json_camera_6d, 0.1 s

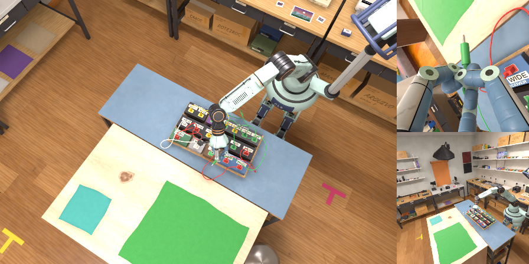R 104 141 1486, 8 90 44, 32 -44 84, 11, tips 0 5 131, -13 -13 114, 17 5 124. Base. Camera 1626, 2 -38 -92
{"arm": {"position": [0.104, 0.141, 1.486], "rotation": [-0.943, -0.076, 0.325, 0.325, -0.437, 0.839], "gripper": 0.011, "thumb": [0.000, 0.005, 0.131], "index": [-0.013, -0.013, 0.114], "middle": [0.017, 0.005, 0.124]}, "base": [0.000, 0.000, 0.000]}

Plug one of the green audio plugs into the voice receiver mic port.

{"arm": {"position": [0.143, 0.175, 1.466], "rotation": [-0.969, -0.076, 0.233, 0.245, -0.366, 0.898], "gripper": 0.019, "thumb": [0.000, 0.015, 0.120], "index": [-0.011, -0.007, 0.121], "middle": [0.018, -0.010, 0.114]}, "base": [0.000, 0.000, 0.000]}
